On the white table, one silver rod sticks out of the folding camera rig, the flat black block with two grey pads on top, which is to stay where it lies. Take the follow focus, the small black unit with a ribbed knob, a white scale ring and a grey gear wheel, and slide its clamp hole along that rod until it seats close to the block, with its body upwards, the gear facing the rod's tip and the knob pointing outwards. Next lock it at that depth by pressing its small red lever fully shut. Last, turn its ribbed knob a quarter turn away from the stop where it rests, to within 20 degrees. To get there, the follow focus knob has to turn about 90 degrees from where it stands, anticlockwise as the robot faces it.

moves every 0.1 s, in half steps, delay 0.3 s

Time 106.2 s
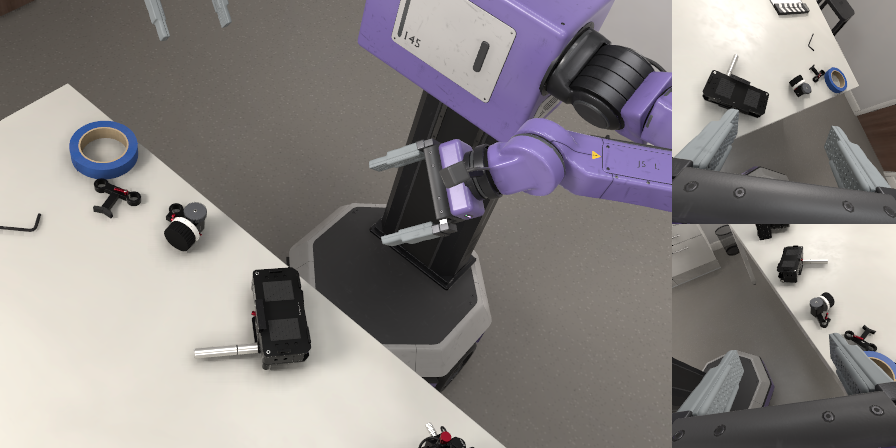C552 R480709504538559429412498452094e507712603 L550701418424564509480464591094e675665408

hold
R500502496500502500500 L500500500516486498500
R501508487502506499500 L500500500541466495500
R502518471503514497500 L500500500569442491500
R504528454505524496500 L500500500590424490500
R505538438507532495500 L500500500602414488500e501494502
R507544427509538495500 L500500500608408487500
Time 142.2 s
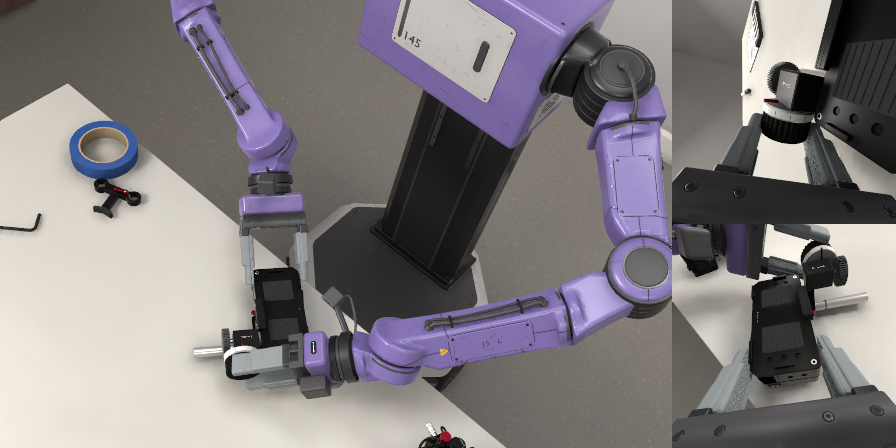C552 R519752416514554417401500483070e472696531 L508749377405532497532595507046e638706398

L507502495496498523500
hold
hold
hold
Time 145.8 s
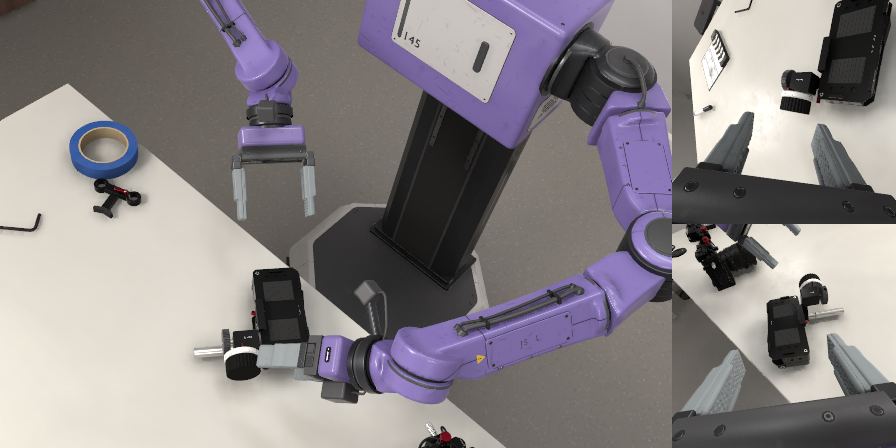C552 R517730431515553416402500483090e468681547 L520732373430565529571569514063e634684393

hold
hold
hold
hold
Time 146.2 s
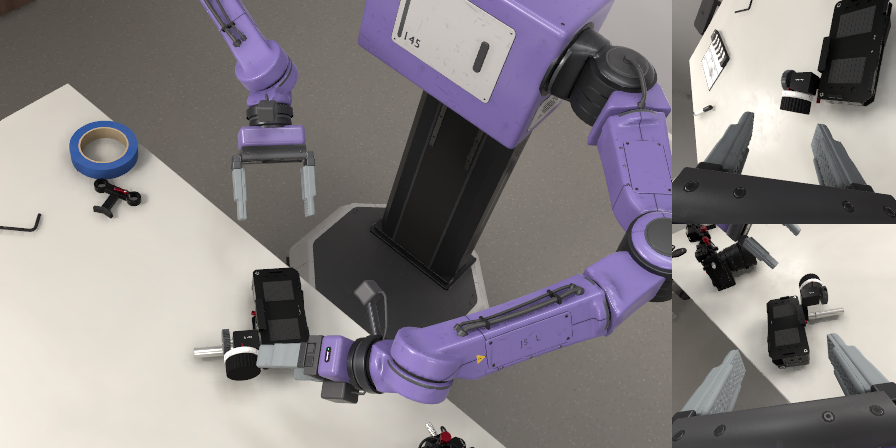C552 R517730431515553416402500483090e468681547 L520732373430565529571569514063e634684393

done
